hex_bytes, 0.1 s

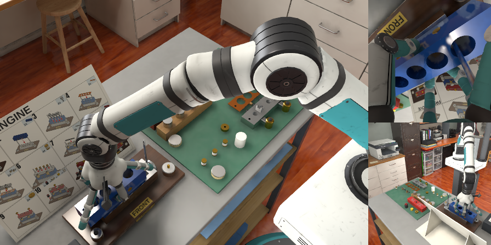R -188 851 460, -4 100 5, -73 -6 68, 55, tips 0 -36 147, 113 -37 129, 21 29 148, -20 29 147, -113 -37 129. Base. Camera 951, 1 78 63, 100 -1 0

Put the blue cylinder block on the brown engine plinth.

800800800800800800C098008537CE7E88038127CD7C07CF82F7C07D481A80D81A800800800
